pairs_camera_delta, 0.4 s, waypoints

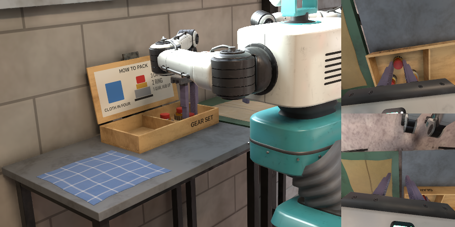R 276 -54 1566, -5 91 40, -80 20 -56, 52. L 67 1 1610, 5 96 27, -69 23 -69, 32. Base. Camera 486, -5 -96 -27

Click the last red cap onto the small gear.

R: position x=+0 y=+0 z=+0 | L: position x=+1 y=+18 z=+5 rotation rx=+0.0 ry=+0.1 rz=-0.1 grip=-32 | base forward=+0 left=+0 turn_left=+0.0
